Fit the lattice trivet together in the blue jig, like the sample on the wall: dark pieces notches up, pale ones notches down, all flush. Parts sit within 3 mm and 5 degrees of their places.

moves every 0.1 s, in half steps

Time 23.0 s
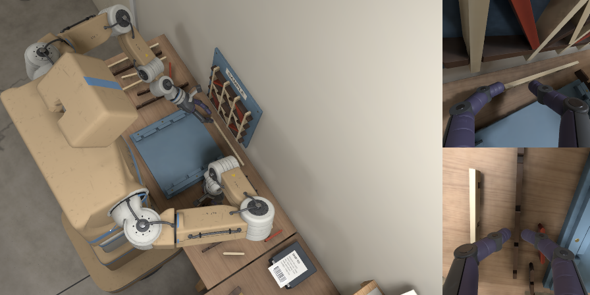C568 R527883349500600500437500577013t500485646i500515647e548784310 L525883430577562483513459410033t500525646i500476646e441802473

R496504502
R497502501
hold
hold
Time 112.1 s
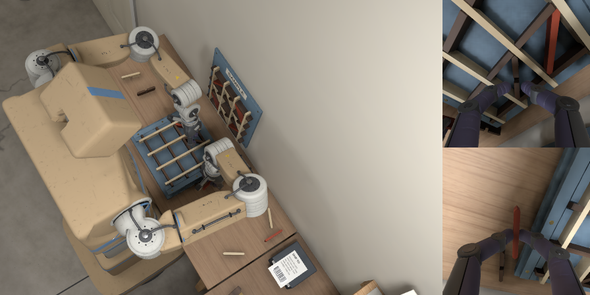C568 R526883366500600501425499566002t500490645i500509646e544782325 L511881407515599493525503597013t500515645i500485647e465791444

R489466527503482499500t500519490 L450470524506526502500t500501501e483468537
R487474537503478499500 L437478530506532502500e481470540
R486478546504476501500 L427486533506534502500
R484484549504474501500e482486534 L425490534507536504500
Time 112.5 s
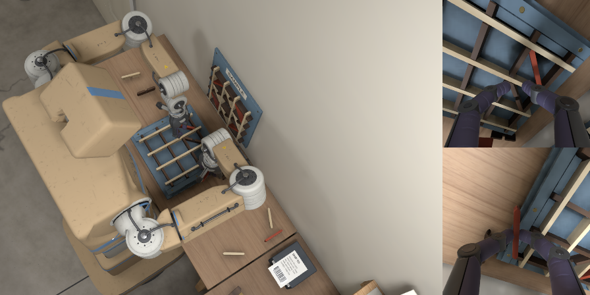C568 R524878374499600503416498554002t500490645i500509646e542778329 L498878413513599494547499588015t500516646i500485647e460785454

R486488550506474499500 L427492533507538504500
R486492550506476499500 L427496533505538503500
R485496548506476499500 L427498533505536503500
R487498549506476499500 L427496533507536504500
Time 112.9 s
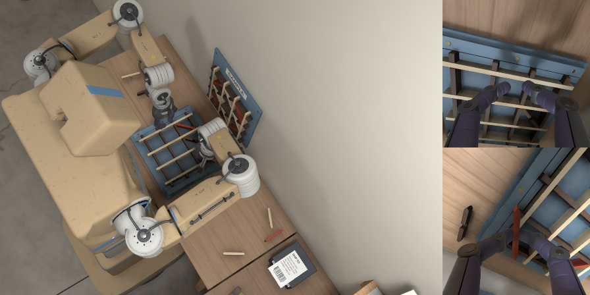C568 R522877385499600506407497537002t500490645i500509646e538777337 L483877420510599495569496573015t500516646i500485647e453782462

R486500546506476499500 L426498532507538504500
R488502540504480498500 L428500532505538503500
R490504529503484499500 L428500532504536505500
R493508517503488499500 L427502533504536505500
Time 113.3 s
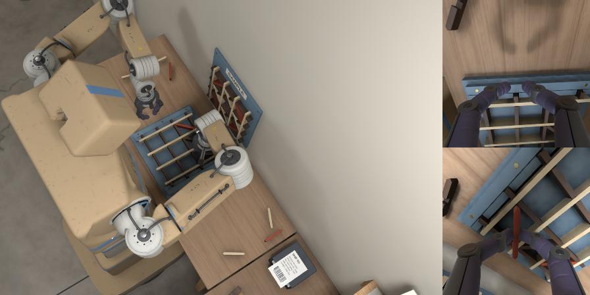C568 R520878393498600508403496524002t500490645i500509646e534778343 L468878428507600497586496552015t500516646i500485647e444780470

R497508508503492499500 L428502532505536503500
L430502530505538503500
R499500497 L427504531504538505500
L427506531504538505500
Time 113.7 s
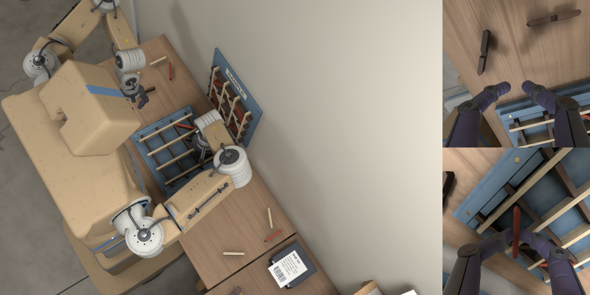C568 R519879394498600509402496522002t500490645i500509646e533779343 L453879435504600498596497527015t500516646i500485647e433781477

L428508532504536505500
L433512528504534505500
L447518522502530504500
L467522514502524504500e462528513
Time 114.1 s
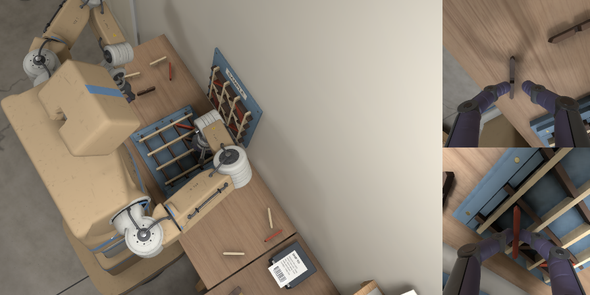C568 R519879394498600509402496522002t500490645i500509646e533779343 L440882441501600499600499504015t500516646i500485647e421784482

L484520506502516501500
hold
hold
hold
hold
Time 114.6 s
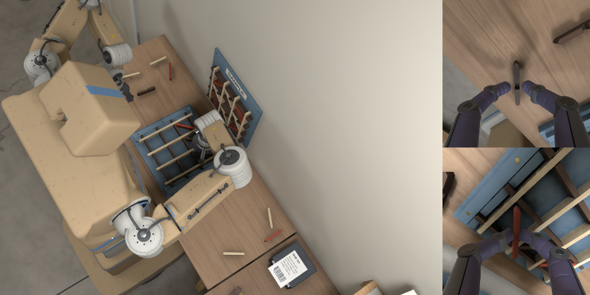C568 R519879394498600509402496522002t500490645i500509646e533779343 L439885441501600500600499499015t500516646i500485647e418787482

hold
hold
R501496496 L501498496
hold
R501498496
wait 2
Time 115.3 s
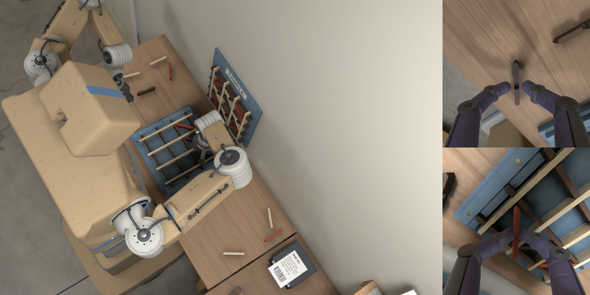C568 R520879393498600509402496522002t500490645i500509646e533779343 L440885441501600500600499499015t500516646i500485647e419787482

R498498496 L499498494
R499502494 L501502496
R499508494503498499500 L501508496
R499510494 L499510497502502501500
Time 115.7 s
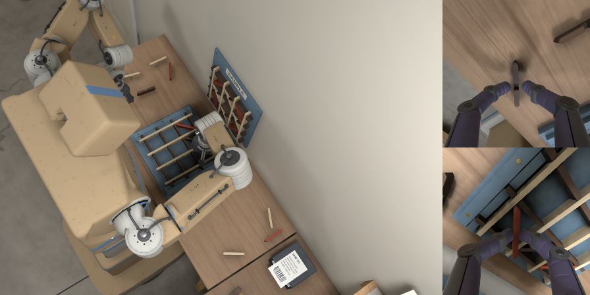C568 R520881393499599510402496521002t500490645i500509646e534780343 L440886441501600500600499499015t500516646i500485647e419788482

R497506493500500500500 L499506497
R497502493496500502500 L499504497
R499502497491500503500 L499504497
R500504500486500503500 L499504497
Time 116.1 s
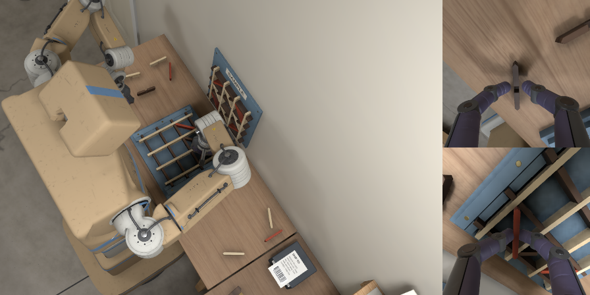C568 R519882393497600505402496521002t500490645i500509646e533781344 L440888441500600500600500498015t500516646i500485647e420789482

R500504500489500502500 L499504497
R500504500 L499504497
R499506497
R499508497 L501500496
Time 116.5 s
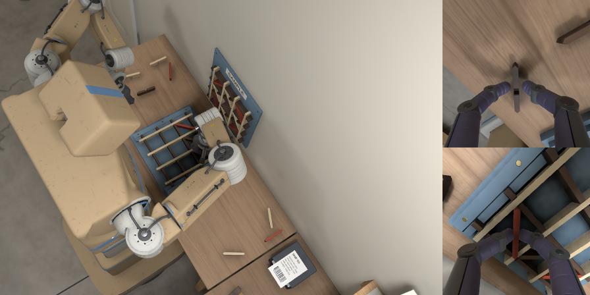C568 R519884393496600502402496521002t500490645i500508646e530782347 L440889441500600500600500498015t500516646i500485647e420790482

R499510497 L499500497
R499510497 L499500497
R498508496 L499500497
R499504497
